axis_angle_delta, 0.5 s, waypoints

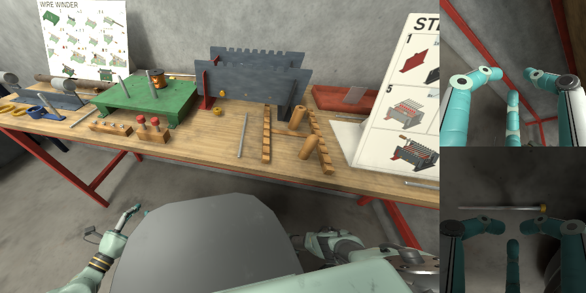R 218 -330 86, 0 0 -100, -52 85 0, 24, tips 0 -20 133, 17 9 133, -17 10 133. L 373 248 533, 89 -45 -9, 8 -4 100, 34, tips 0 25 146, 22 -12 146, -22 -13 147. Base. Camera 102 -13 1114, 69 -11 -72, -16 -99 0

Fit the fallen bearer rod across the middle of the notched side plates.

right position: 0.1 -0.2 -6.4; rotation: 0.25 -0.97 0.00 0.1; gripper: 2.4; thumb: 0.0 0.0 -0.1; index: 0.0 -0.1 -0.1; middle: 0.0 0.0 0.0
left position: 0.0 0.0 -6.1; gripper: 3.4; thumb: 0.0 -0.1 0.0; index: 0.0 0.0 0.0; middle: 0.0 0.0 0.0
